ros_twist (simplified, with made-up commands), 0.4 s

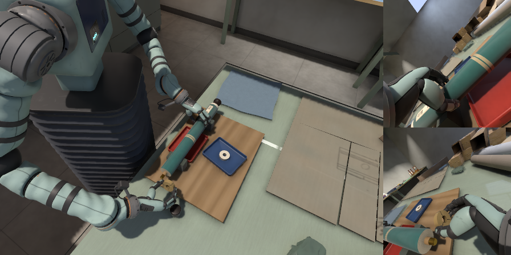R 279 -321 77, 40 86 -31, 84 -48 -26, 32, tips 13 17 105, 18 63 106, 3 62 105. L 390 -45 70, 37 -21 -91, -79 45 -42, 38, tips 14 -14 104, 20 -65 105, 4 -66 106. Base. Camera 336 -618 753, 2 63 -78, 100 1 3

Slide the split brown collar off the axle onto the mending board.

right_twist: {linear: {x: 0.106, y: -0.007, z: -0.004}, angular: {x: -0.67, y: 0.10, z: 0.21}}
right_gripper: {position: 0.017}
right_thumb: {thumb_x: 0.003, thumb_y: 0.020, thumb_z: -0.009}
right_index: {index_x: -0.001, index_y: -0.017, index_z: -0.006}
right_middle: {middle_x: 0.002, middle_y: -0.008, middle_z: -0.003}
left_twist: {linear: {x: 0.000, y: 0.000, z: 0.000}, angular: {x: 0.00, y: 0.00, z: 0.00}}
left_gripper: {position: 0.024}
left_thumb: {thumb_x: 0.000, thumb_y: 0.000, thumb_z: 0.000}
left_index: {index_x: 0.000, index_y: 0.000, index_z: 0.000}
left_middle: {middle_x: 0.000, middle_y: 0.000, middle_z: 0.000}
cmd_vel: {linear: {x: 0.000, y: 0.000}, angular: {z: 0.000}}
